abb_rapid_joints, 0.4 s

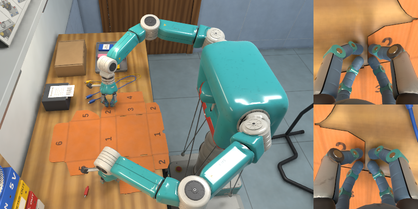R joints 94 40 -92 71 -69 64 -1, 576 -124 14, 6 24 -97, -69 -69 -21, 15, tips 0 -15 123, 14 0 123, 0 13 122, -15 0 123. L joints 75 55 -66 76 -83 78 -9, 571 256 14, 6 -24 -97, 70 -68 21, 15, tips 0 15 123, 14 0 123, 0 -14 123, -15 0 123. Torso joints 375. Base. Camera 474 725 958, -10 -65 -75, -99 12 3
T_ROB_R: MoveAbsJ [94.2,40.5,-92.3,71.4,-69.3,63.5,-1.1], vmax, fine, tool0;
T_ROB_R: g_MoveTo 14.6;
T_ROB_R: Set_thumb [0.0,-15.2,123.2];
T_ROB_R: Set_index [14.3,0.0,122.7];
T_ROB_R: Set_middle [0.0,12.8,122.4];
T_ROB_R: Set_ring [-14.6,0.0,122.9];
T_ROB_L: MoveAbsJ [75.3,54.7,-66.2,76.2,-83.3,77.7,-9.5], vmax, fine, tool0;
T_ROB_L: g_MoveTo 15.0;
T_ROB_L: Set_thumb [0.0,14.6,123.3];
T_ROB_L: Set_index [14.4,0.0,123.1];
T_ROB_L: Set_middle [0.0,-13.7,122.6];
T_ROB_L: Set_ring [-14.5,0.0,123.1];
Set_torso [375.2];
Set_base [0.0,0.0,0.0];

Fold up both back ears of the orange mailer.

T_ROB_R: MoveAbsJ [94.1,39.5,-92.2,70.5,-69.2,63.5,-1.2], vmax, fine, tool0;
T_ROB_R: g_MoveTo 22.4;
T_ROB_R: Set_thumb [0.0,-15.0,123.1];
T_ROB_R: Set_index [16.2,0.0,123.7];
T_ROB_R: Set_middle [0.0,20.3,125.4];
T_ROB_R: Set_ring [-14.9,0.0,123.5];
T_ROB_L: MoveAbsJ [75.5,53.7,-66.5,76.0,-83.6,77.5,-8.8], vmax, fine, tool0;
T_ROB_L: g_MoveTo 17.3;
T_ROB_L: Set_thumb [0.0,14.3,123.5];
T_ROB_L: Set_index [14.8,0.0,123.3];
T_ROB_L: Set_middle [0.0,-16.1,123.6];
T_ROB_L: Set_ring [-14.8,0.0,123.2];
Set_base [0.1,0.0,0.0];
